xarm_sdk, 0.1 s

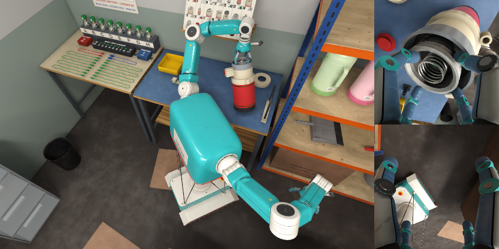R 334 -506 830, 0 -2 -100, -96 -30 0, 126, tips 0 -72 124, 72 0 123, 0 73 123, -73 0 123. L 418 275 1097, 2 -2 -100, 31 -95 3, 67, tips 0 40 123, 40 0 123, 0 -40 123, -43 0 123. Base. Camera -256 -611 2019, 18 54 -82, 92 -40 -6
right.set_servo_cartesian([334.5, -505.6, 830.1, 179.9, -1.1, -72.8])
right.set_gripper_position(850)
right.move_thumb(0.0, -72.4, 123.5)
right.move_index(72.5, 0.0, 123.2)
right.move_middle(0.0, 72.7, 123.3)
right.move_ring(-72.6, 0.0, 123.2)
left.set_servo_cartesian([418.2, 275.2, 1096.6, 178.5, -0.4, 17.9])
left.set_gripper_position(453)
left.move_thumb(0.0, 40.3, 123.0)
left.move_index(40.1, 0.0, 123.2)
left.move_middle(0.0, -40.2, 123.3)
left.move_ring(-42.8, 0.0, 123.0)
base.move(0.0, 0.0, 0.0)

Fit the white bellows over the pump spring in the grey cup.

right.set_servo_cartesian([334.6, -505.5, 829.9, 179.9, -1.2, -72.8])
right.move_index(72.7, 0.0, 123.4)
right.move_middle(0.0, 73.0, 123.8)
right.move_ring(-72.5, 0.0, 123.5)
left.set_servo_cartesian([417.2, 267.3, 1095.4, 180.1, -0.8, 17.9])
left.set_gripper_position(450)
left.move_thumb(0.0, 40.6, 123.5)
left.move_index(39.7, 0.0, 123.2)
left.move_middle(0.0, -39.8, 123.3)
left.move_ring(-41.0, 0.0, 123.8)
base.move(0.1, 0.0, 0.0)
